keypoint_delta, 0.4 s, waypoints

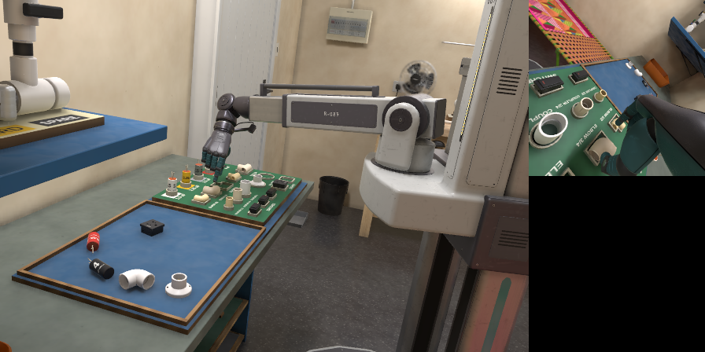R -101 437 1363, -8 100 2, -12 1 -99, 29, tips 15 15 122, 15 80 123, 6 36 87, -9 31 79, -18 32 70. Base. Camera 1337, 3 30 95, 99 -11 0

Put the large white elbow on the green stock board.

R477501342476499492484498500t500500500i500500500m500500500r500500499l500500501 B500500500
